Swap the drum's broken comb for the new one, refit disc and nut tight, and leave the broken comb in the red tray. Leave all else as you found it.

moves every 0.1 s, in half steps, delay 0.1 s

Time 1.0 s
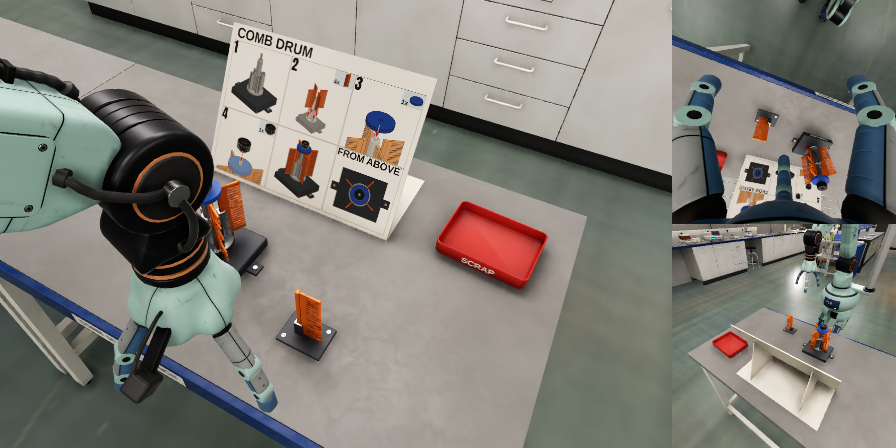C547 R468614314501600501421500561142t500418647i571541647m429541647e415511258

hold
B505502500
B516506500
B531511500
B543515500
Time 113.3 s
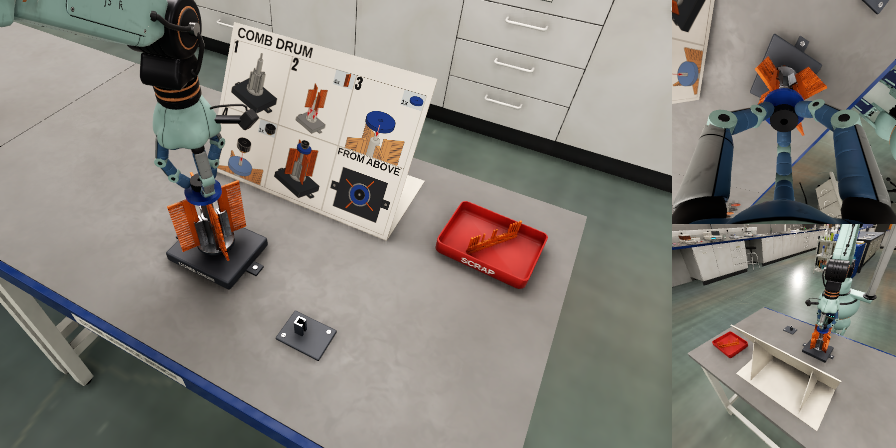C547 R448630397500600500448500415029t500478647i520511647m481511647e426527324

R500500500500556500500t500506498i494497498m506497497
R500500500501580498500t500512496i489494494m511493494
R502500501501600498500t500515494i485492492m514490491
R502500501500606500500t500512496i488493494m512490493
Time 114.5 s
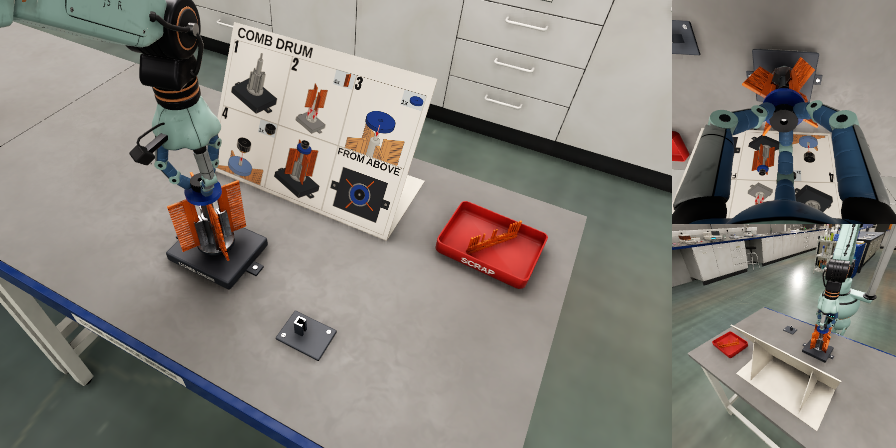C547 R448631397501600500453500588025t500480646i518510646m484512646e425527324

R500498500500610500500
R500500500500610500500
R500498500500610500500
R500498500500610500500
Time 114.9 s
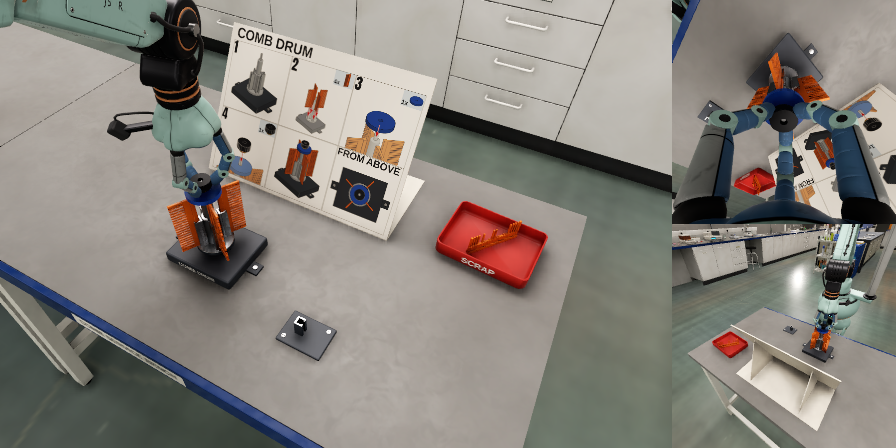C547 R448631397501600501533499594025t500480646i518510646m484512646e425527324

R500498500500610500500
R500498500501608498500
R500498500501610498500
R500498500500608500500
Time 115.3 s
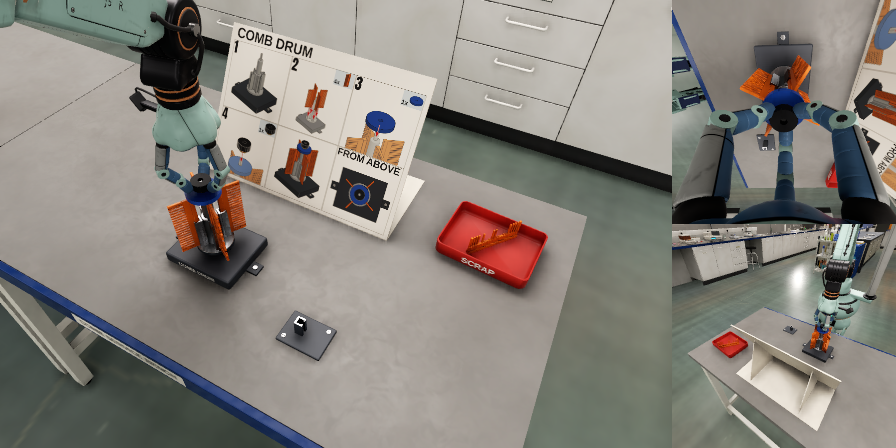C547 R448631397501600500591499541025t500480646i518510646m484512646e425527324

R500498500500610500500
R500498500501608498500
R500498500501610498500
R500498500500610500500
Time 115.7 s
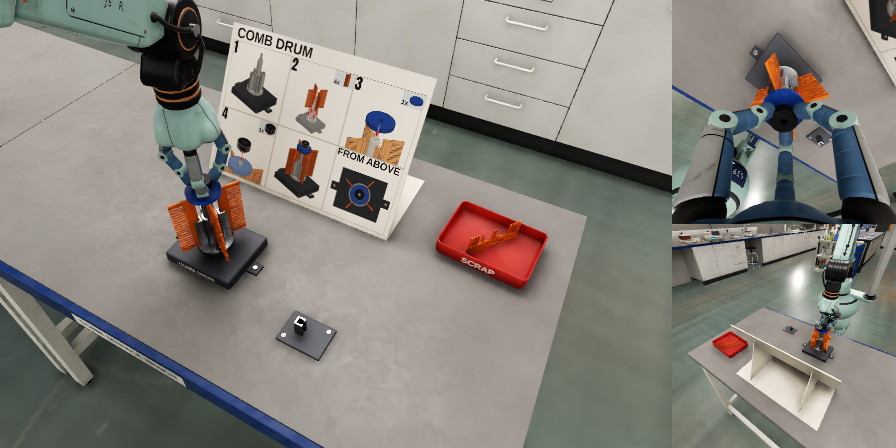C547 R448631397501600501587500452025t500480646i518510646m484512646e426527324

R500498500500610500500
R500498500500610500500
R500498500500606500500
R500498500500590500500
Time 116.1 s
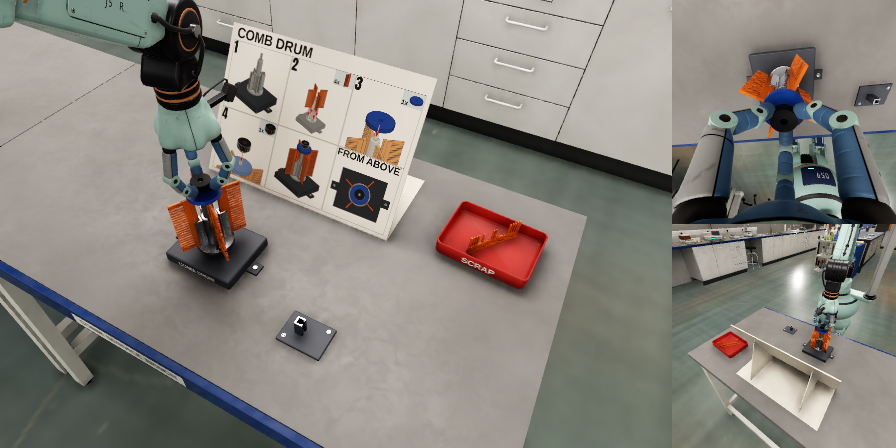C547 R448631397500600501535501406025t500480646i517510646m484512646e426527324

R500498500498572499500t500514493m513487492
R500498500498540499500
R500498500500514500500t500512495i489494495m510489494
Rt500509496i491495496m508490495
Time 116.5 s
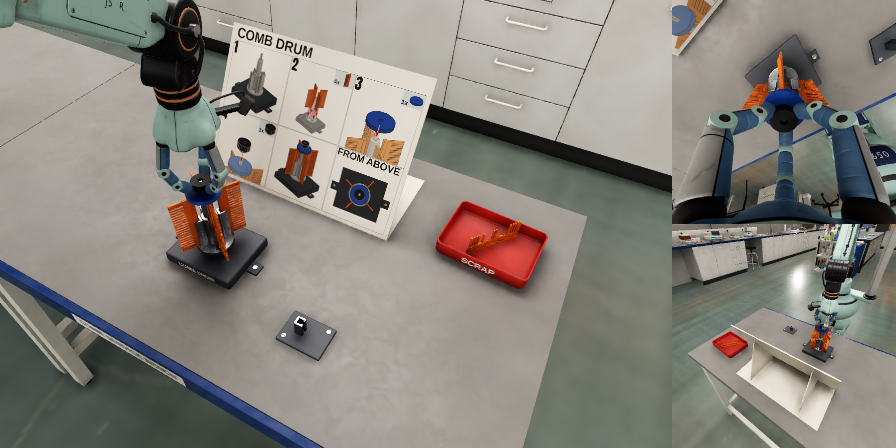C547 R448631397500600501491501400025t500480646i517511646m483512646e426527324

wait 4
R498496499
hold
hold
R500496500500498500500t500508497i493496497m506493497
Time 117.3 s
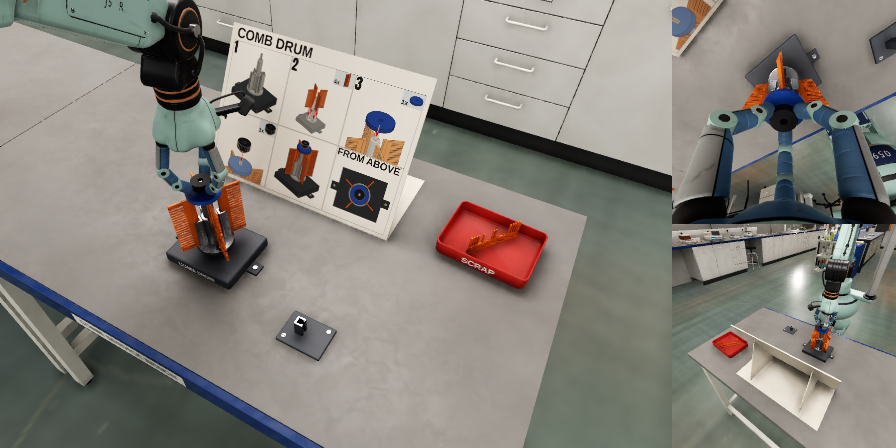C547 R448631397500600501492501400025t500480646i518511646m483512646e426527324

R500496500500494500500t500503499i498499499m502498499
R500498500500492500500t500499500i501500500m499500500
R498498499500486500500t500497500i503501500m497502500
R498498499500468500500t500495500i504502500m496502500
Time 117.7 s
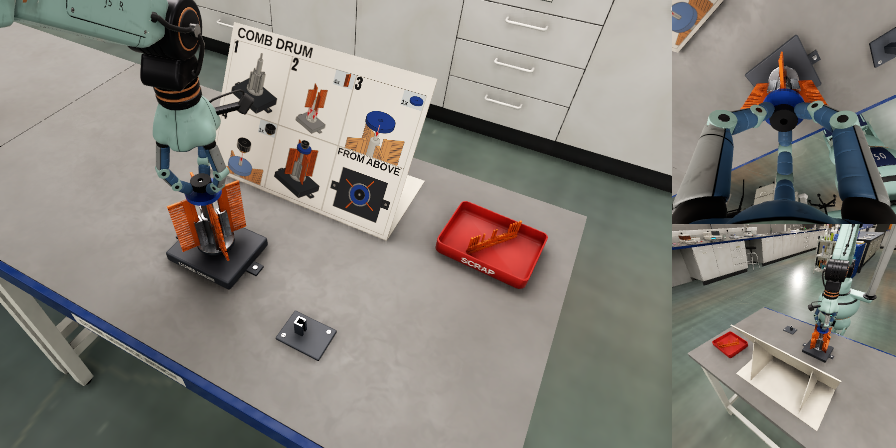C547 R448630397500600501496501400028t500478647i518512646m482513647e426527324

R500498500500446500500
R500500500500424500500
R500502500500406500500
R500502500500400500500t500499500i501500500m499500500
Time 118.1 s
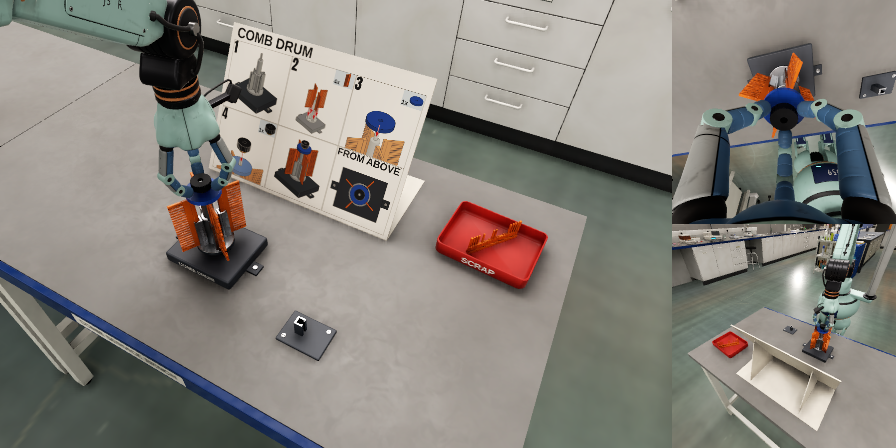C547 R448630397500600501550500413036t500474647i522514646m478514647e425527324

R500500500500398500500m499499500
R500500500500396500500
R500500500500396500500
R500500500500398500500m499500500
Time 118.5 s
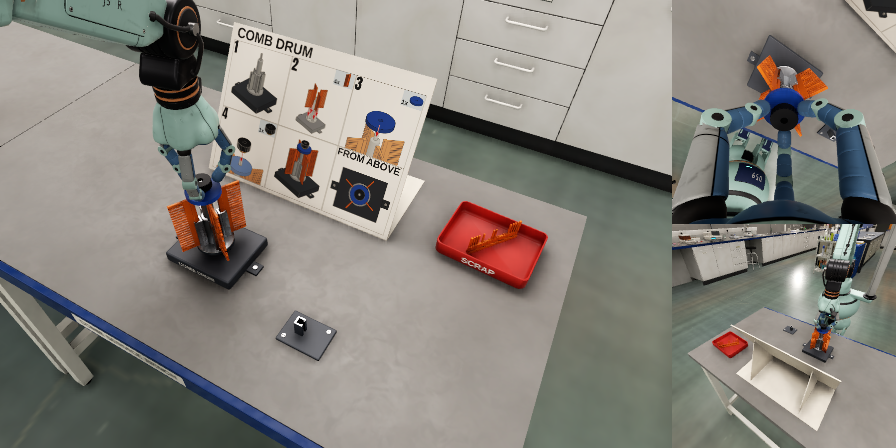C547 R448630397501600501596500472037t500473647i523514646m477514647e425527324

R500500500500398500500
R500500500500398500500
R500500500500398500500
R500500500500398500500
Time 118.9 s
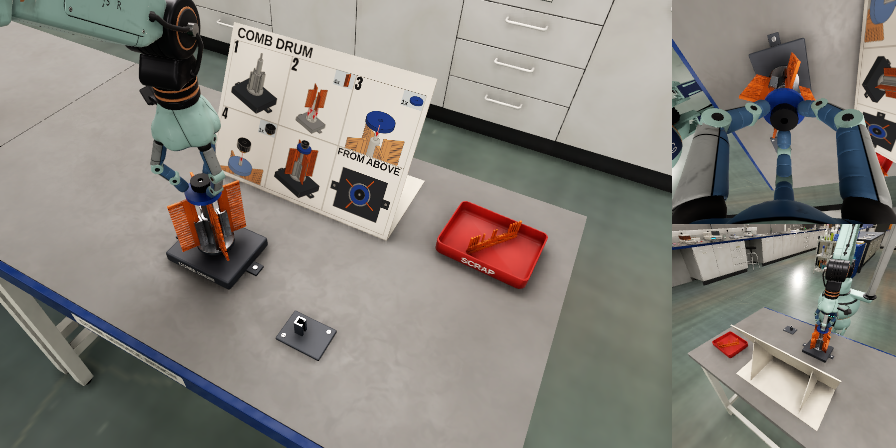C547 R448630397501600501589499546038t500473647i523514646m477514647e425527324

R500500500500398500500
R500500500500400500500
R500500500500396500500
R500502500498398499500
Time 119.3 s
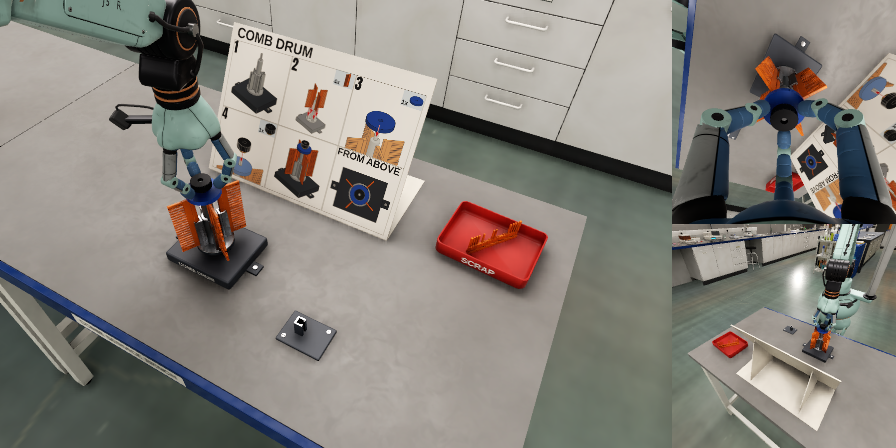C547 R448630397501600501541499591038t500473647i523514646m476514647e425527323

R500502500498398499500
R500500500499400502500
R500500500499398502500
R500500500500396500500
